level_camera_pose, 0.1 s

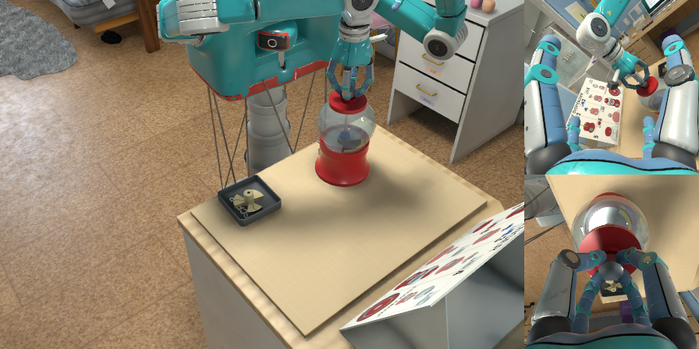R 162 627 938, 1 100 -2, -35 -1 -94, 21, tips 0 -18 123, 16 0 124, 0 17 123, -19 0 123. L 278 454 1112, -60 7 -79, -80 0 60, 126, tips 0 73 123, 73 0 123, 0 -73 123, -73 0 123. Camera 863, -3 68 73, 100 4 0
R541657484501600498465499406021t500500500i500500500m500500500r500500500 L569614528440507421420500560126t500500500i500500500m500500500r500500500

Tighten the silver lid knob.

R541657485501600499427500432005t500514493i480500488m500479488r520500489 L569613528
